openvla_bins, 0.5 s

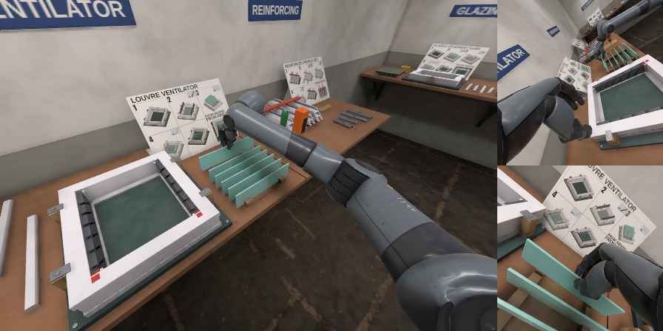R -81 -77 739, -2 76 65, -66 -50 57, 0, tips 17 41 121, 24 57 123, 6 56 123, -13 41 59. L -543 -24 349, 8 67 74, -52 66 -55, 42, tips 17 -17 123, 26 -76 124, 6 -76 125, -13 -40 67. Base. Camera 500, 0 -77 -63

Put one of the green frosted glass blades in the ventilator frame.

71 122 64 147 116 138 0 128 128 128 128 128 128 128 128 128 128 129 127 128 128 128 128 128 128 113 128 128 128 128 128 128 128 128 128 128 128 128 128 128 128
